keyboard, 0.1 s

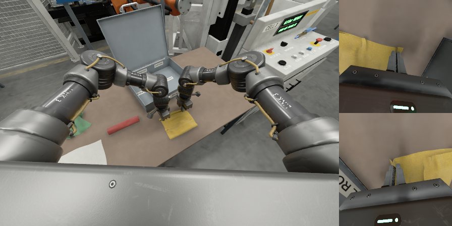R 90 660 441, -1 100 1, 50 1 -86, 6. L -43 660 371, 0 100 1, -51 -1 86, 2. Base. Head 2 58. Camera 1493, 0 85 53, 100 0 0

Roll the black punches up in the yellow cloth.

R> d2 r8 s4 L> d2 r8 s4 x2
